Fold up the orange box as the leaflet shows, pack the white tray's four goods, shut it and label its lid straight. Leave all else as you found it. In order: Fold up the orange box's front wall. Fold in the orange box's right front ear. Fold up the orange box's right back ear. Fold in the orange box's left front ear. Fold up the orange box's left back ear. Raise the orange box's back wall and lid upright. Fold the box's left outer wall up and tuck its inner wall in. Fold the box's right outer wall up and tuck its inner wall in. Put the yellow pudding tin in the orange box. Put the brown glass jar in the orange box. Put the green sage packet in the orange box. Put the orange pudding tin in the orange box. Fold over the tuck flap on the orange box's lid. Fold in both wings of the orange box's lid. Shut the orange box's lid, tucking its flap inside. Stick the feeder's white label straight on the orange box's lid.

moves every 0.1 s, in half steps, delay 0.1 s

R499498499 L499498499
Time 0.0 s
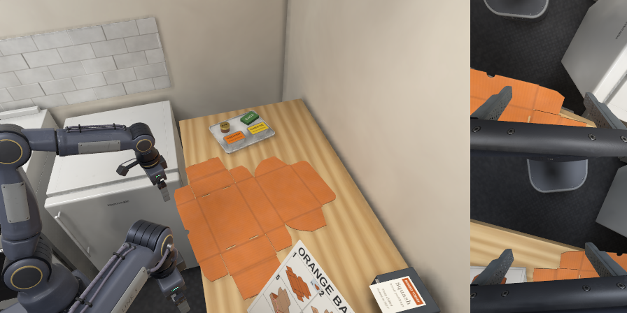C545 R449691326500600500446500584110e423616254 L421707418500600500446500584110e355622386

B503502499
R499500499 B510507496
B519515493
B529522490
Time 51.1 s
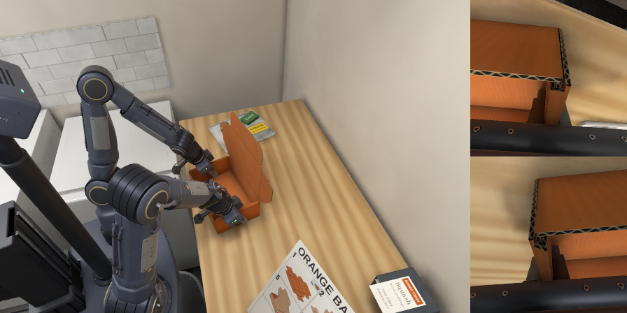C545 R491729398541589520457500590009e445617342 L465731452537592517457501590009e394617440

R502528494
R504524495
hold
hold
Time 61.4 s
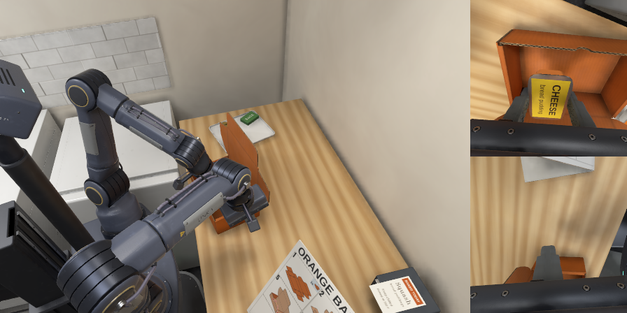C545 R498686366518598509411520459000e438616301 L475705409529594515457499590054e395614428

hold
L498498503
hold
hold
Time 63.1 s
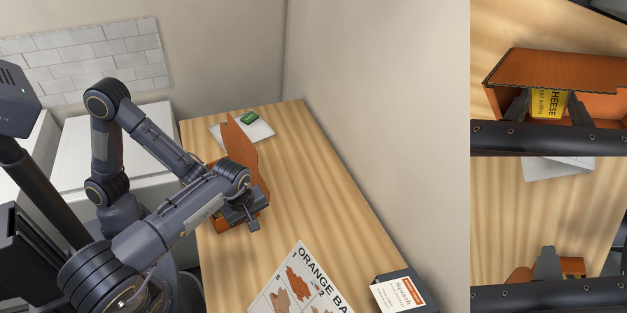C545 R498686366518598509411520459000e438615301 L476727406530594514457500590054e407616421

L497514500500500500508e510504493
L498506499e505502496
Le503500500
hold
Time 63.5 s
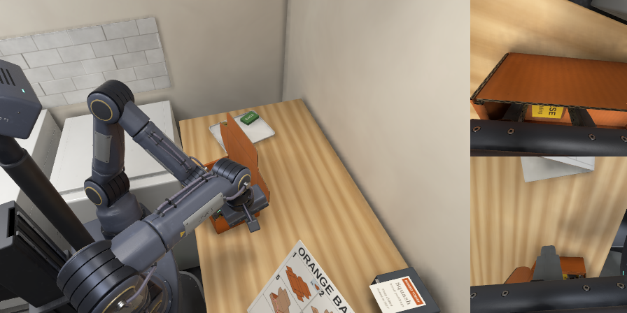C545 R498686366518598509411520459000e438616301 L476730406530594514457500590054e410617419

hold
hold
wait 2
L484454495
L470412490
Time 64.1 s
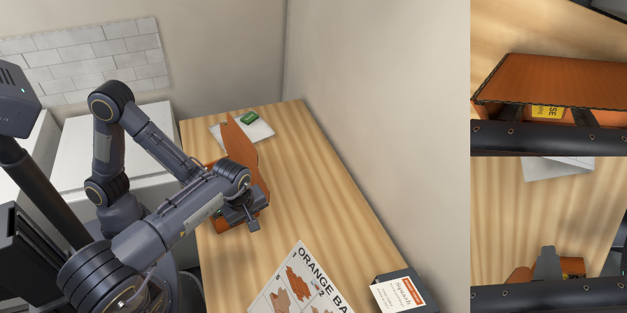C545 R498686366518598509411520459000e438615301 L476729406529595514457499590062e410617419

L462396497
L463404512499500502500
L465436549498500503500
L469470587498500506500
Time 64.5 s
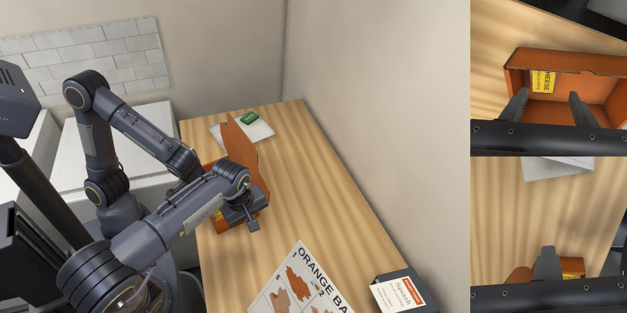C545 R498686366518598509411520459000e438615301 L468707409529595513458500591062e389613430

L472488604498500506500
L474494608498500506500
L473496610498500506500
L474496608498500506500
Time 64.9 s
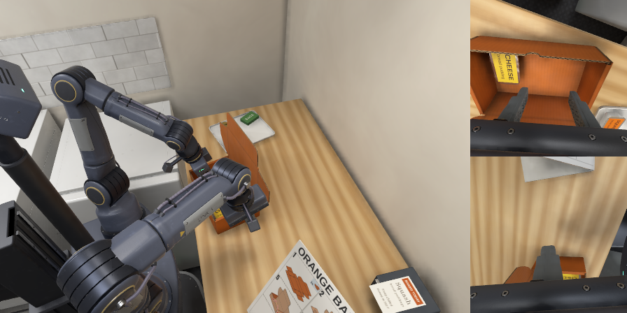C545 R498686366518598509411520459000e438615301 L463706430525596511458500591062e381614437

L475496606499500504500
L475496606499500504500
L475496606499500504500
L474496608498500506500
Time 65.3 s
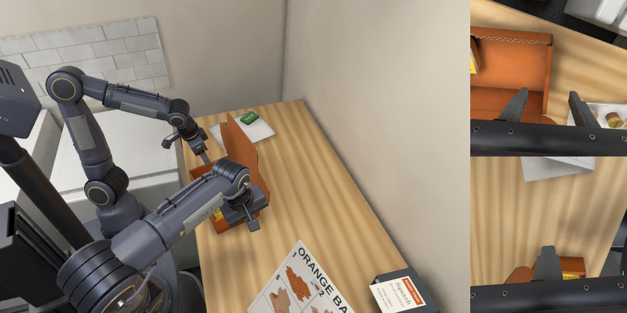C545 R498686366518598509411520459000e438615301 L458705453522597510458500591062e374615440

L476496605498500506500
L481498606499500504500
L491502608499500504500
L505508606499500504500
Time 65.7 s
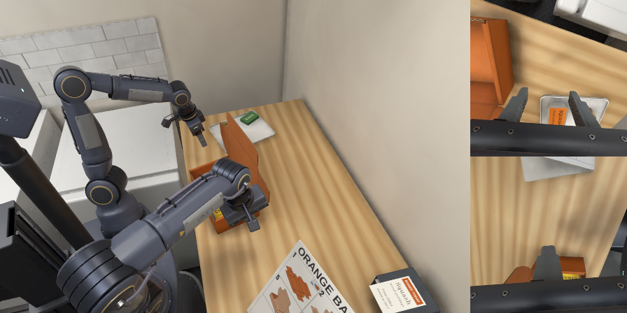C545 R498686366518598509411520459000e438615301 L453705477518598508458501591062e377616441

L521516601499500504500
L535520599499500504500
L547524593500500503500
L555528587500500503500e596544539
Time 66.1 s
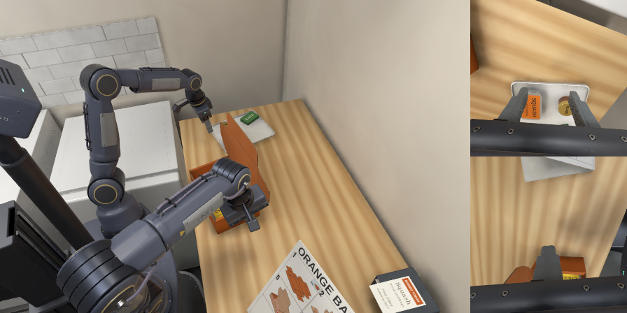C545 R498686366518598509411520459000e438615301 L461709502514599506458500591062e399621449

L559530585
L558528579499500502500
L535516546
hold
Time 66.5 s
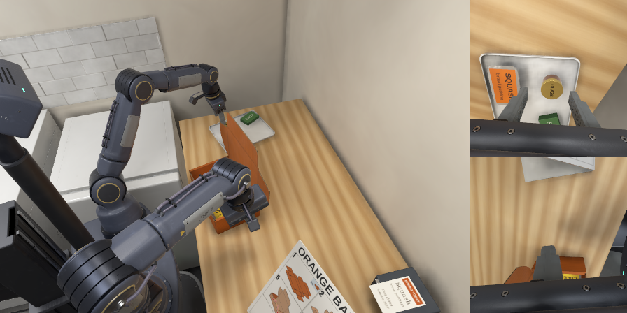C545 R498686366518598509411520459000e438615301 L471715517512599505458501591062e413631457

L498496499
hold
hold
hold
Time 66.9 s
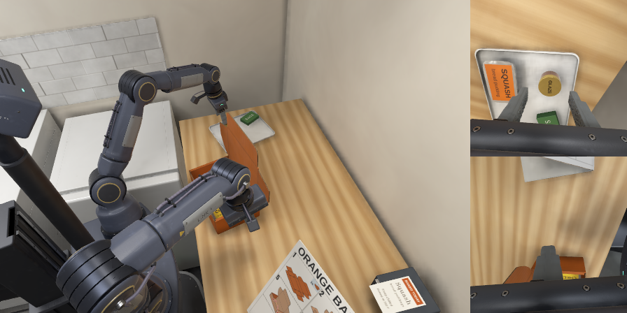C545 R498686366518598509411520459000e438615301 L472715517513599505458501591062e415633459

L500496497
L499496494
hold
hold
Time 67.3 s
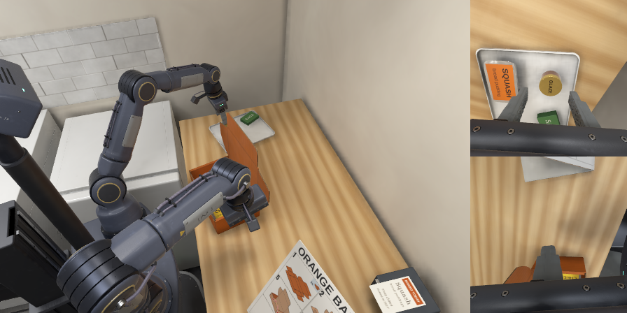C545 R498686366518598509411520459000e438615301 L472715517513599505458501591062e415632458

L498498499
hold
L500516503
L504548508503500500500
L506564509
L505554506
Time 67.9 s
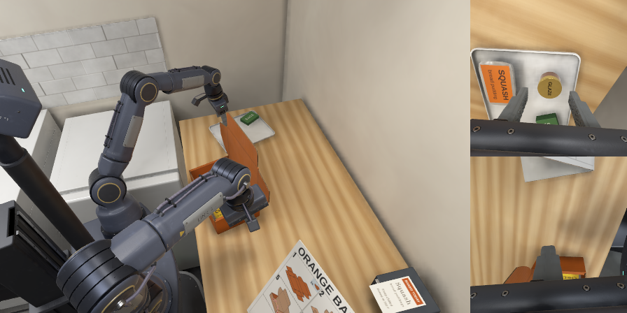C545 R498686366518598509411520459000e438615301 L472722518512599506458500591062e417635460

L503538502
L501522498
L501512498
hold
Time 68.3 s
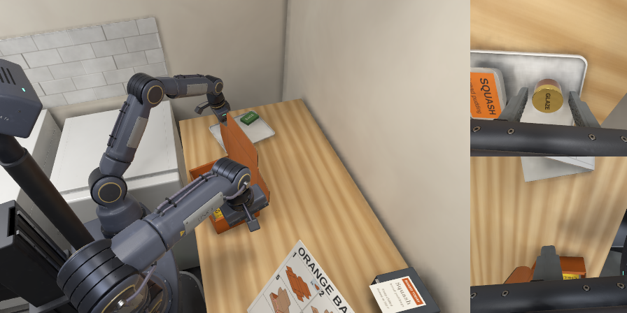C545 R498686366518598509411520459000e438615301 L473729519513599506458500591062e419638462

hold
L498498499500500500478
hold
hold
hold
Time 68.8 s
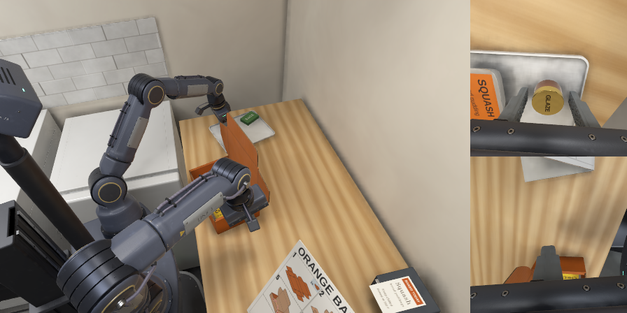C545 R498686366518598509411520459000e438615301 L473730519513599506458500591059e419638462

hold
hold
hold
L498498499500500500495
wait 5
L498458496
L496420492
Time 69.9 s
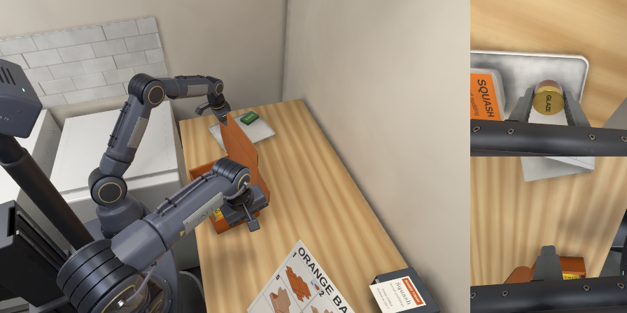C545 R498686366518598509411520459000e438615301 L473730519513599506458500591044e419638462

L483414472
L467432448
L455452426
L447468415
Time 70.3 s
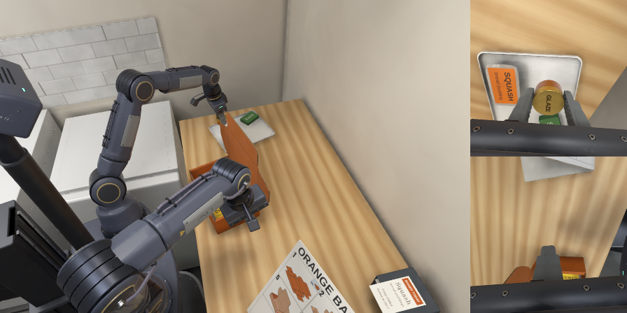C545 R498686366518598509411520459000e438615301 L469713512513599506458500591044e408626453

L443476409
L445476411
L449478409
L458480403
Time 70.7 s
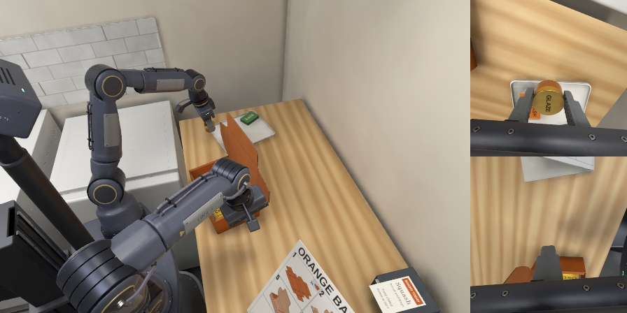C545 R498686366518598509411520459000e438615301 L459708495513599507458500591044e395619446

L481484398
L505488396
L532492401
L551496409
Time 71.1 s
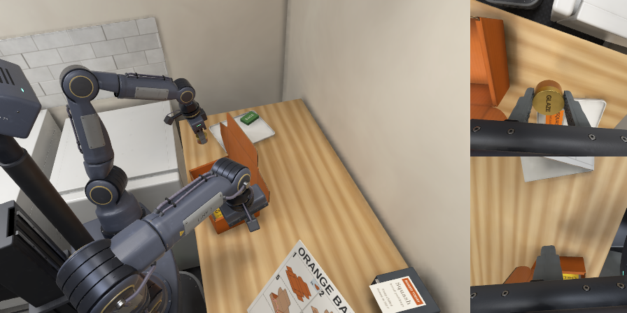C545 R498686366518598509411520459000e438615301 L455705471513599506458499591044e381615440

L563502413
L567502418
L568502416
L561502426e557502471
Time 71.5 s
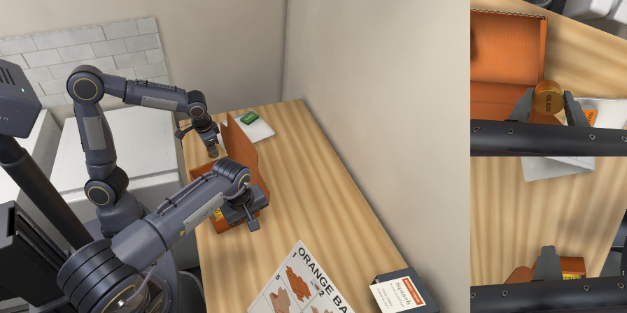C545 R498686366518598509411520459000e438615301 L467705454512599506458499591044e390615438

L539502452
hold
hold
hold
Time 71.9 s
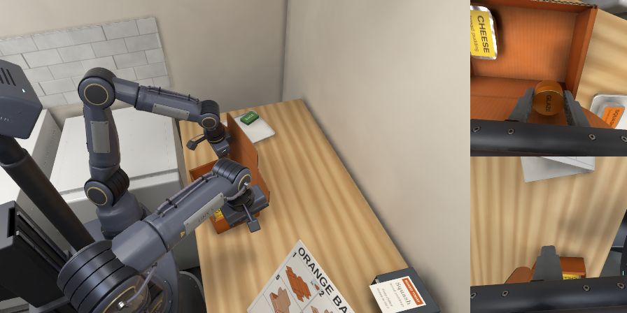C545 R498686366518598509411520459000e438615301 L476706444512599506458499591044e398615434

hold
L498498499
L498520499
L497558500
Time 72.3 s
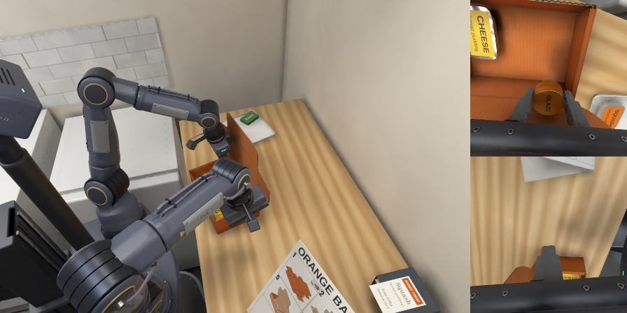C545 R498686366518598509411520459000e438615301 L476708444513599506458500591044e398616434

L497582500
L497582500
L497570498
L497552500
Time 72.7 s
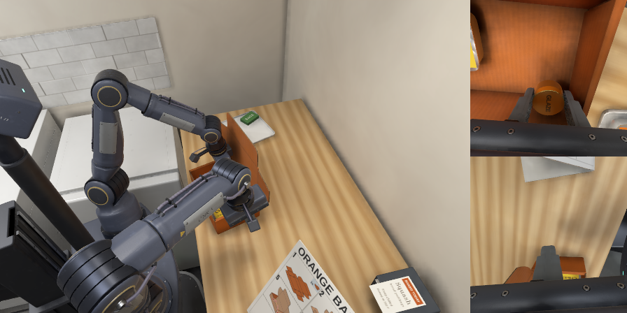C545 R498686366518598509411520459000e438615301 L476723444512599506458500591044e405617434

L497532500
L497520500
L498510499500498500510
L498502499500498500508
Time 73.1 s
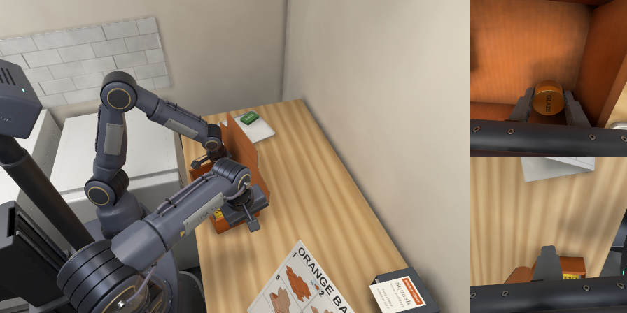C545 R498686366518598509411520459000e438615301 L476730444512599506458500591044e411619434

L498500499500500500500
hold
hold
hold
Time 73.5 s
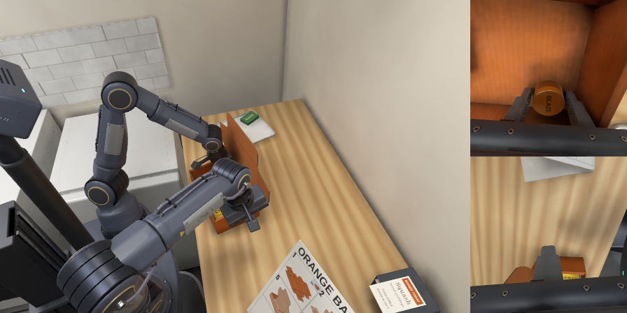C545 R498686366518598509411520459000e438615301 L476730444512599506457500590052e411620434

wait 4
L497498500
hold
hold
hold
L492452497
L485404496500500500515
L476390505
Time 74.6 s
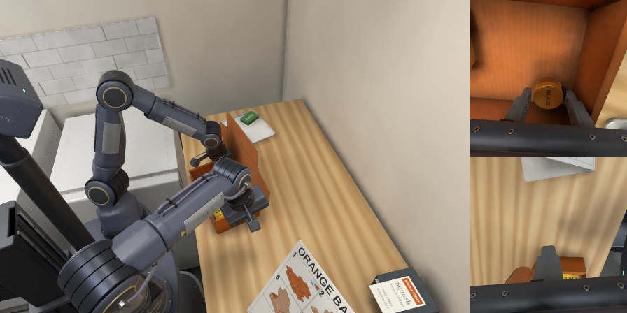C545 R498686366518598509411520459000e438615301 L475724444512599506457500590052e408618434

L472400521501498498500
L462432554504494495500
L452470584505490494500
L444490601505490494500
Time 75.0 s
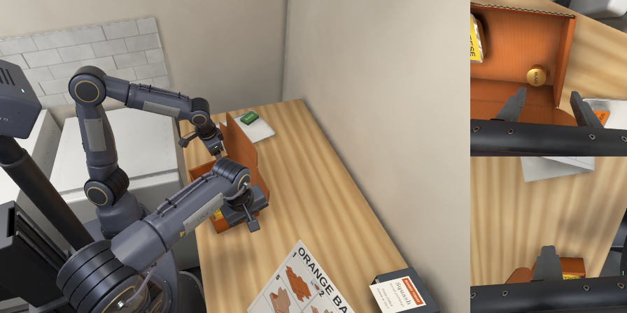C545 R498686366518598509411520459000e438615301 L467706454515598509454499589067e388615437

L445494603505490494500
L447496600505490494500
L449496601506490492500
L462498604506490492500
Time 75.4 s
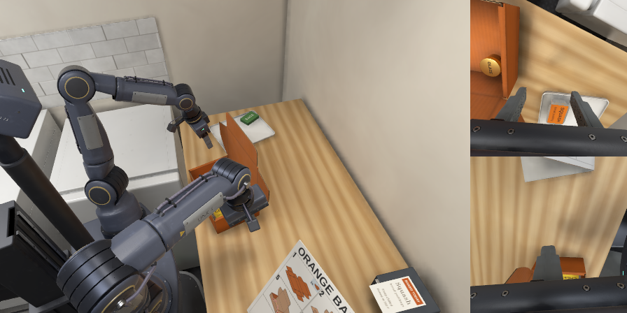C545 R498686366518598509411520459000e438615301 L457705474519597512448499585067e380615440

L479502607506488492500
L509508607506488492500
L541512598508490493500
L569516585506490495500
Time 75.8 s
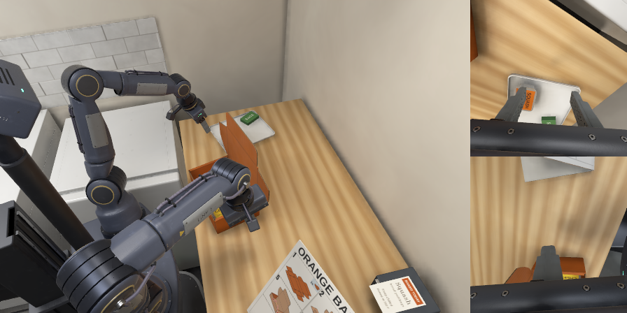C545 R498686366518598509411520459000e438615301 L455706497524596518441499581067e383616443

L586518572505492494500
L592520567505492494500
L589518565505492494500
L592518564505492494500
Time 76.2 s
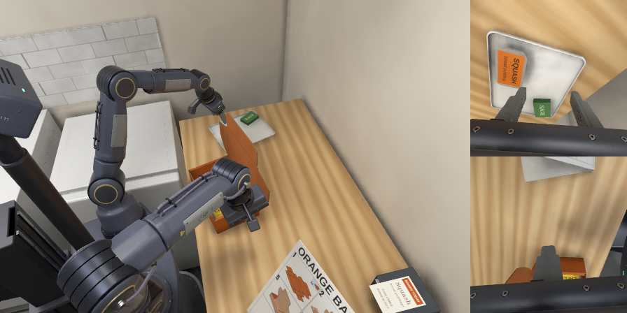C545 R498686366518598509411520459000e438615301 L473710514526594523436499577067e404623449

L593518565505492494500
L596520565503494492500
L588518559503494492500
L553510533504496495500
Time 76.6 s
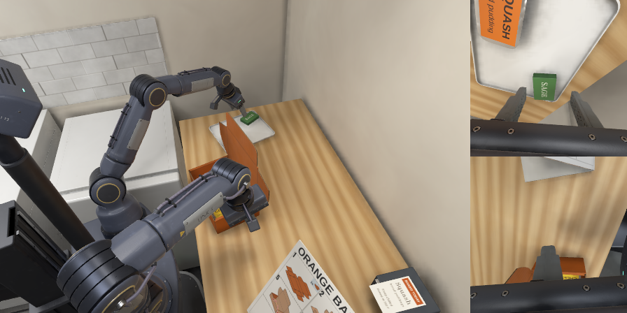C545 R498686366518598509411520459000e438615301 L493715529528592526432500574067e422637458

L520502507502498497500
hold
hold
hold
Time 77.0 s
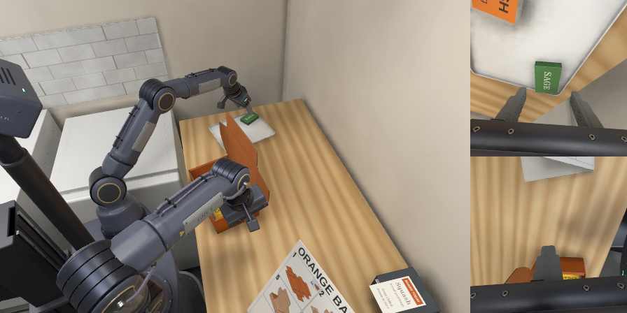C545 R498686366518598509411520459000e438616301 L497716532529591528431500572067e427643461

hold
L500498497
L501496496
hold
hold
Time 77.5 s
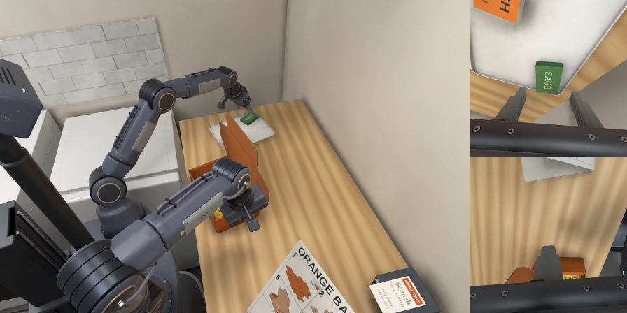C545 R498686366518598509411520459000e438615301 L498716531530591528431500572067e427643461

hold
L507528508500498500500
L515556516
L520562517
